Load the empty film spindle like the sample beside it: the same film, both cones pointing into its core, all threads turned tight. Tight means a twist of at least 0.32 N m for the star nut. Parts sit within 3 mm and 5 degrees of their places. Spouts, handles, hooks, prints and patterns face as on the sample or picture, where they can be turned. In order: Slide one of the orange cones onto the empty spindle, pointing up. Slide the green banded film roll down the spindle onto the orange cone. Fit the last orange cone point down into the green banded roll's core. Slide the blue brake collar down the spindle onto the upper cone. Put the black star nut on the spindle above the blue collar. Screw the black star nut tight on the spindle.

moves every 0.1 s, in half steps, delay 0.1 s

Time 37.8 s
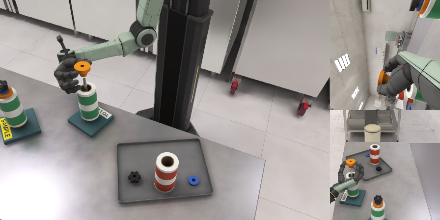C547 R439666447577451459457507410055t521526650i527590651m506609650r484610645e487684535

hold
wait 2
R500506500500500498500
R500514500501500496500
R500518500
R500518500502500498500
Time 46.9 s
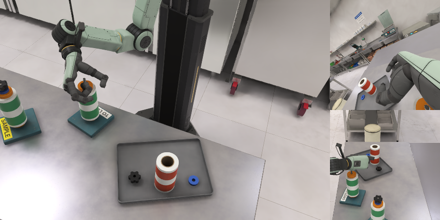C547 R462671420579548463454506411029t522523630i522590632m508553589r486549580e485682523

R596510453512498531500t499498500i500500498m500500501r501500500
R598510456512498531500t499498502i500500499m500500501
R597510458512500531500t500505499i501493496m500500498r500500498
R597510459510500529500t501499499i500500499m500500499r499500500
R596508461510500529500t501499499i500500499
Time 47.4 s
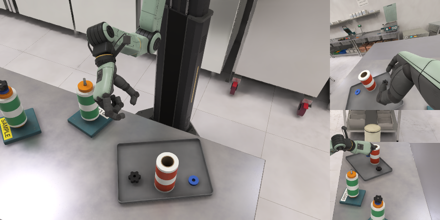C547 R488676408561573471454503411023t521527629i522586630m508553589r487549578e494682518

R596510461510500529500m500500501
R596512463510500529500m500500501
R596516463510500529500
R595518465510500529500
R595522465512500531500
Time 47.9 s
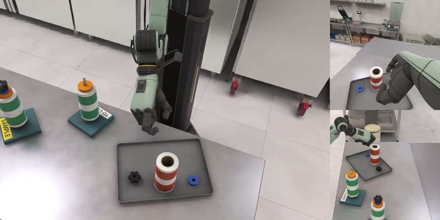C547 R513680398539590479454499411027t522524628i522588630m508553589r486549579e505680508

R595530465514500532500
R592540465513500534500
R583550467513502534500
R566562471514502532500
R548574476514502532500
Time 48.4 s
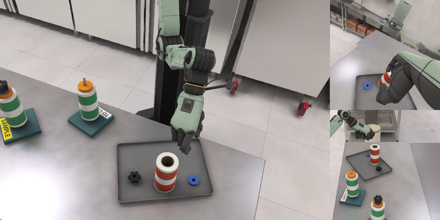C547 R537691389509599491454496411027t522524628i522588630m508553589r486549579e520673496

R531584478512502529500
R512590480511502525500
R496588481510502521500
R485576484509502516500
R482560488506502510500
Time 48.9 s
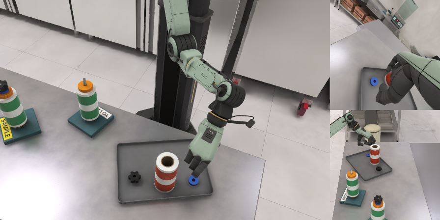C547 R541714383484599504453496412027t522524628i522588630m508553590r486549579e528667489

R483540492503502505500
R488522497501500504500
R494510501500500502500
hold
R500500500
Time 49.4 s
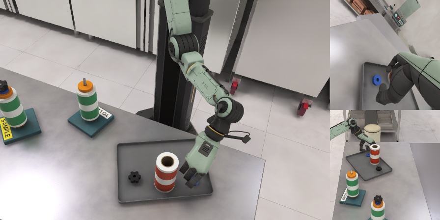C547 R538722382479598506453496412027t522524628i522588630m508553590r486549579e528666487

hold
hold
R502510498
R502522498
R502532500
R500536500
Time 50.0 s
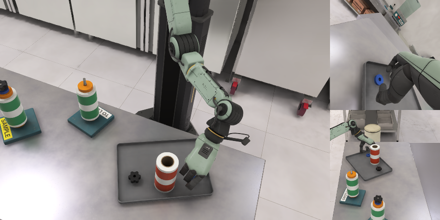C547 R538726382479598506453496412027t522524628i522588630m508553590r486549579e528666487

R500532500
R500522500
R500512500
hold
hold
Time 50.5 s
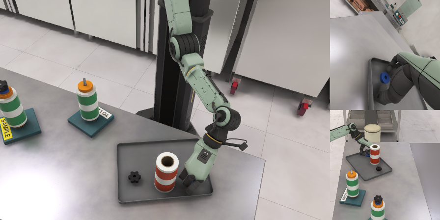C547 R538731382480598506453496412027t522524628i522588630m508553590r486549579e528665486

Rt500502500i500499500
Rt500505500i500496500
hold
Rt500504501i500496501
Ri500496501
Rt500502500i500495500
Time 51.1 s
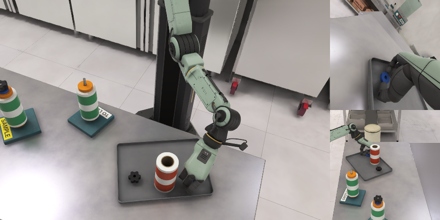C547 R538731382480598506453496412019t522529629i523583631m508553589r486549579e528665486

Rt500503500i500495500
Rt500499500i500499500
Rt500501499i500498499m500500498r500500499
Rt501502498i501497498m500500496r500500496
R500500500t501504499i501496499
R500490500m500500496r500500496
